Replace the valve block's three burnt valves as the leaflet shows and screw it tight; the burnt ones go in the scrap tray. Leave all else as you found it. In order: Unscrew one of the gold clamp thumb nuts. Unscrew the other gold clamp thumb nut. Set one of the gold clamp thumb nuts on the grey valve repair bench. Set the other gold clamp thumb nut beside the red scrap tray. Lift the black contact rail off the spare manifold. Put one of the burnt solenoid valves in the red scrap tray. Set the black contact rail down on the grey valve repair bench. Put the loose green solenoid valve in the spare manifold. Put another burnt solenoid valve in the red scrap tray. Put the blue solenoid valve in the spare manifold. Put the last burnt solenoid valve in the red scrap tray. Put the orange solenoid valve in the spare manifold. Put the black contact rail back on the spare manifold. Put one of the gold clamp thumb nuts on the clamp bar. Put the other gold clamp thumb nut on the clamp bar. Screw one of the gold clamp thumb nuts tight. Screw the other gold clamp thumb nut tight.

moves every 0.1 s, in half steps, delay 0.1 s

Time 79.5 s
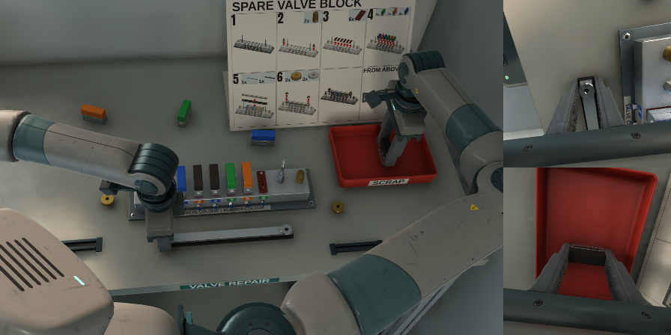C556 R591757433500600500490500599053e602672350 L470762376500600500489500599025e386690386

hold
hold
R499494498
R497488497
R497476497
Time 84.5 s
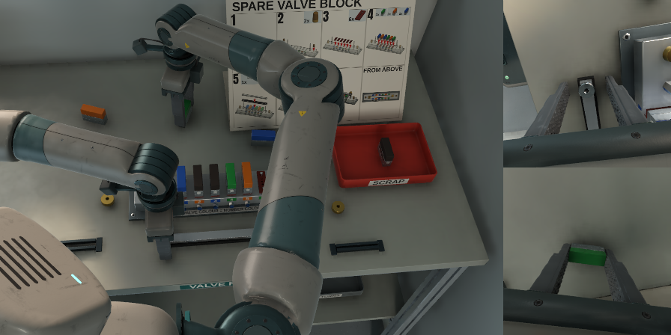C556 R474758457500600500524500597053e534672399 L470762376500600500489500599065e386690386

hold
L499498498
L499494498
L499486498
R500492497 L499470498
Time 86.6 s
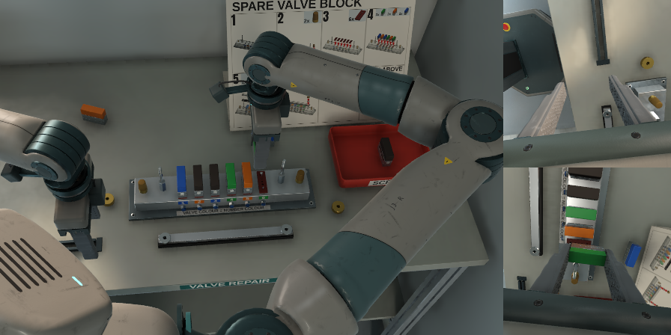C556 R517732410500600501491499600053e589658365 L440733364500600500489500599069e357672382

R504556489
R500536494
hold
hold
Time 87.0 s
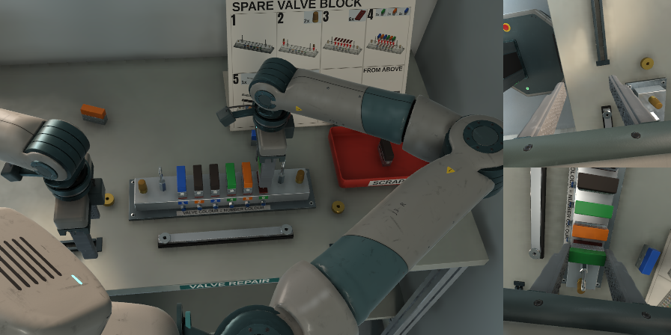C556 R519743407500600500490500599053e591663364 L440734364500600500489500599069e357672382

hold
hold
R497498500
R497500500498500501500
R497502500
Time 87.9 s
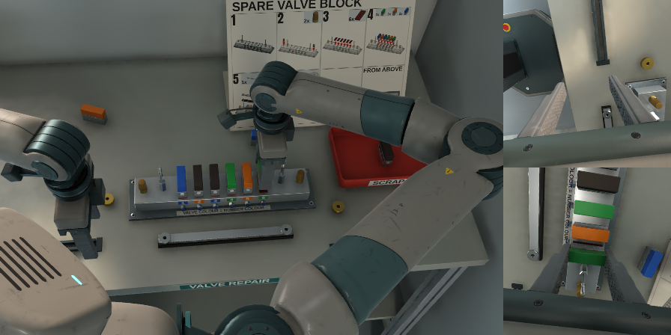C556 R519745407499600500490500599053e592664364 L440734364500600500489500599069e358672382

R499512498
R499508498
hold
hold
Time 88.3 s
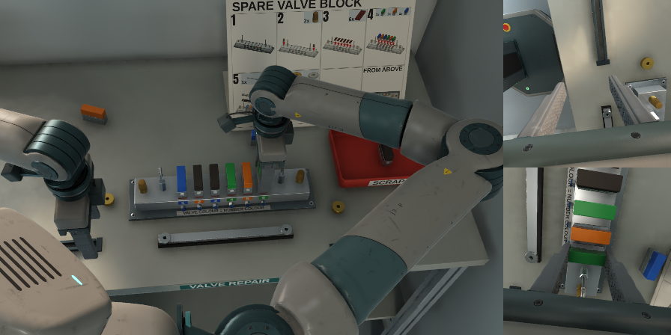C556 R519747407500600500490500599053e591665364 L440733364500600500489500599069e358672382

R499498498
hold
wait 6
R499498498500500500517
hold
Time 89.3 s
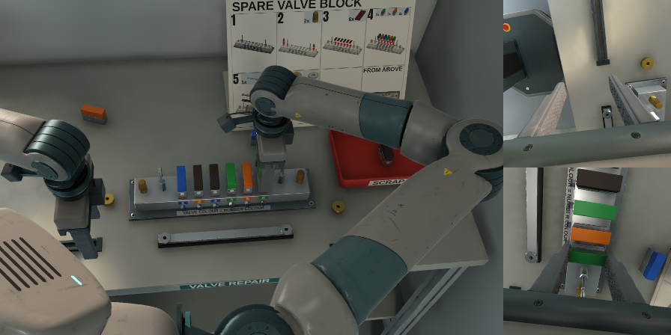C556 R519747407499600500490500599053e591665364 L440734364500600500489500599069e358672382

hold
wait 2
R497488497
R497472497
R497456497
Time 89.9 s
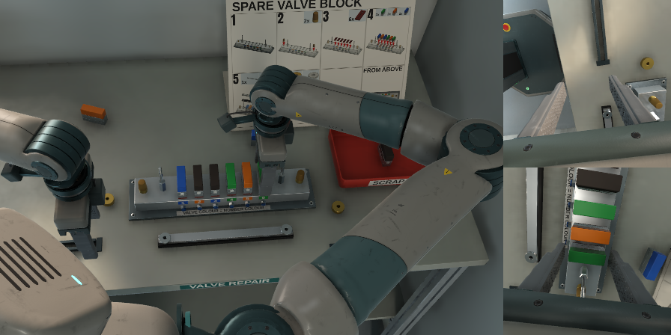C556 R519747407499600499490500599070e591665364 L440734364500600500489500599069e358672382

R496448495
R480454496
R459470495
R428486490
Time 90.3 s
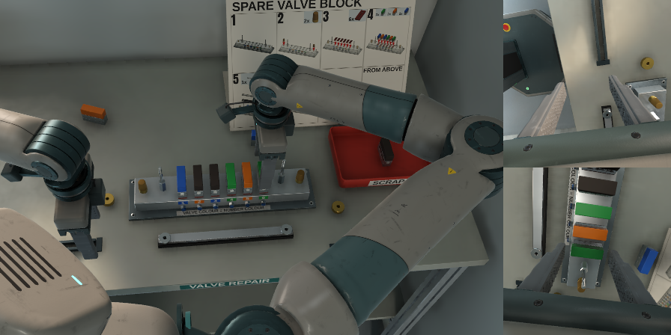C556 R518739407499600500490500599070e592663363 L440733364500600500489500599069e358672382

R399496489e429484568
R386498486
R392498487
R416504487
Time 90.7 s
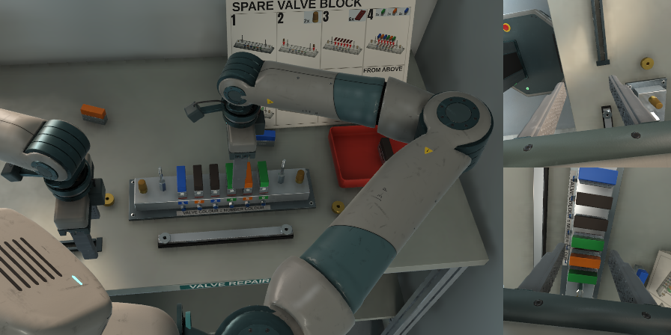C556 R503739406500600500490500599070e583660372 L440734364500600500489500599069e357672382

R445514491
R471528493
R486540496
R496540498
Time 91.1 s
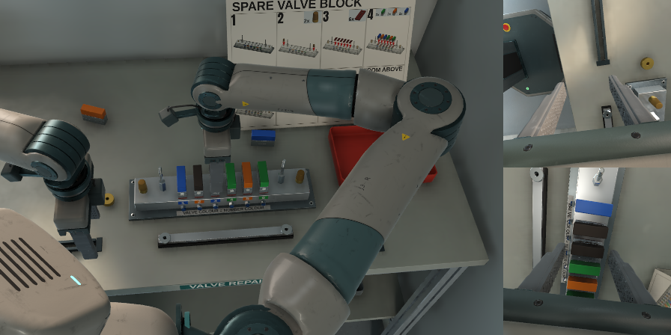C556 R494742404500600500490500599070e575660379 L440734364500600500489500599069e358672382

R499534498
R499520498502500499500
hold
hold
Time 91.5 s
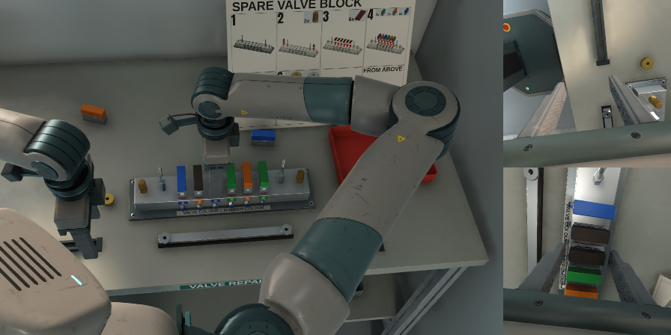C556 R494747404500600500490500599070e574664380 L440734364500600500489500599069e358672382

hold
R499500498500498500474 L497498500
L496502514500510500500
L490506535500522500500
L484512574500546500500
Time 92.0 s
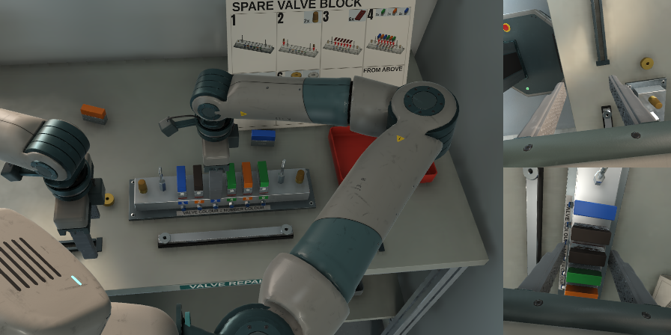C556 R494747404500600500489500599070e574664380 L440734364500600500490500600069e357672382

R499496498 L477518609502568499500
R499486498 L472522634502582499500
R499474498 L470524647503590500500
R499450498e502472496 L468524651503592500500
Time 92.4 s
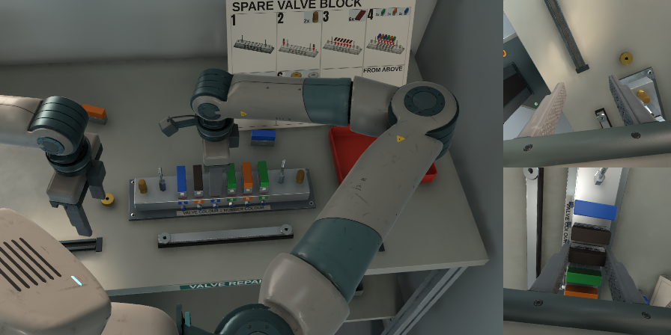C556 R494747404500600500489500599053e574664380 L437736379500600499522501598069e352675380

R502424499e504458492 L468524653503594500500
R511402501e508448485 L467524656503596500500
R531390505e524450472 L467524656503596500500
R551388514e536456462 L469522658504596499500
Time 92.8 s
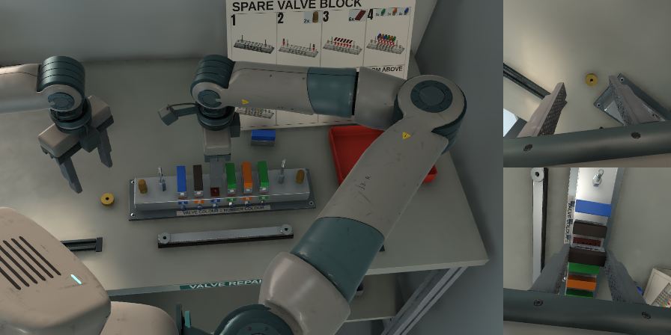C556 R495737405500600500489500599053e575658379 L432740403500600499567501574069e351678380

R582404522e549470450 L469522655504596499500
R605424531e559486442 L470522654504594499500
R623456537e563502438 L471520651504594499500
R637484541 L471518648504590499500
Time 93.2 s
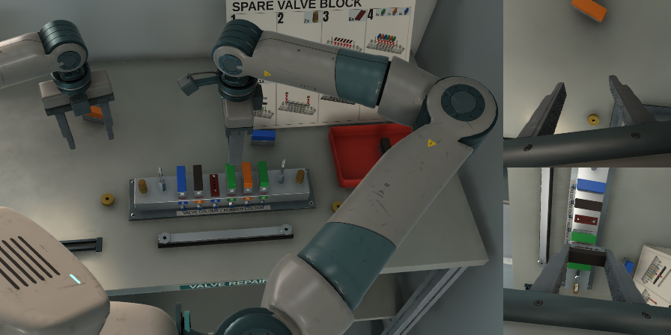C556 R506721408500600500489500599053e582652371 L427744428500600499596500530069e357679382

R645516544 L474514630504580499500
R654546545502502499500 L479510602503562500500
R655570547 L486504564504542502500
R658586547e545548448 L492500533
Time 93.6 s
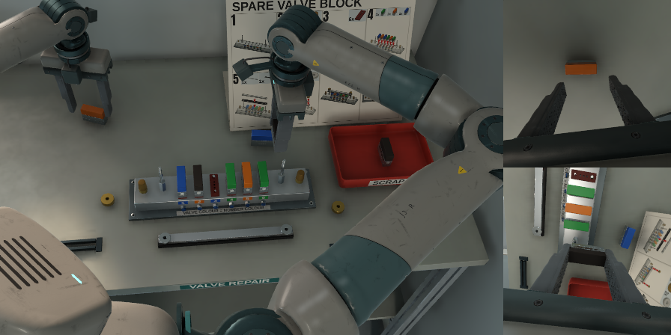C556 R528722416499600499489501599053e593657360 L423747450500600499599499484069e368679385

R658592547e533544462
R658596547e527542467 L497498503
R655596547e517540480 L497498500502500499500
R652596546e509536489
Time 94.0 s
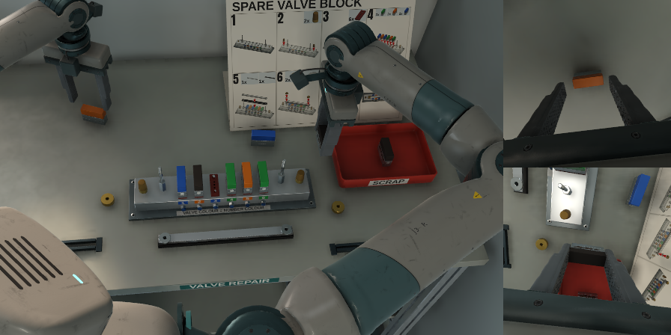C556 R554736424499600499489501599053e600664352 L422748455500600500597500475069e371679386

R637588541
R609576533
R573558522
R539540512
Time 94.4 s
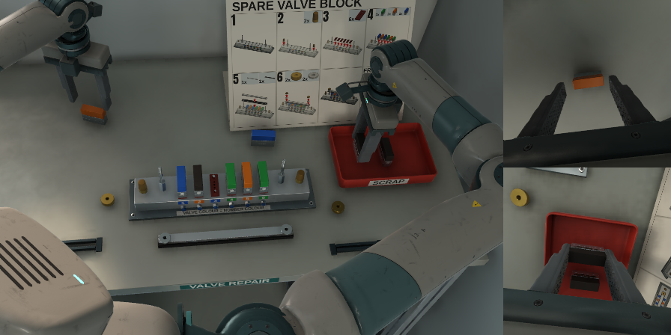C556 R576751431499600499490501599053e602670350 L422748455500600500597500475069e371679386

R514524504
hold
hold
hold
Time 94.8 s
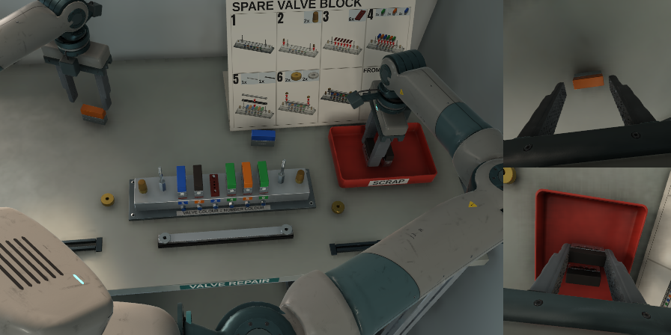C556 R582757432500600500489500599053e602672351 L422748455500600500597500475069e371679386

L500498497
hold
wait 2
R499498498500500500517
hold
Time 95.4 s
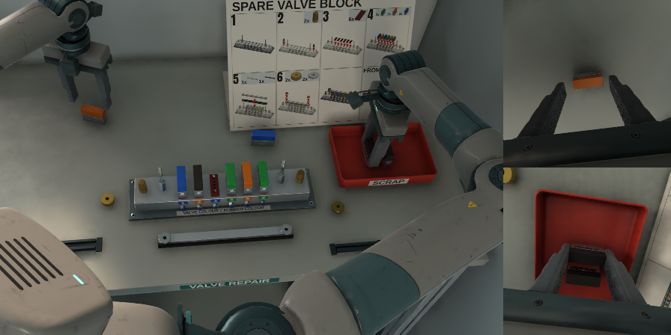C556 R582757432500600500489500599053e602672351 L422748455500600500597500475069e371679386

hold
hold
R497486497
R497470497
R499452498
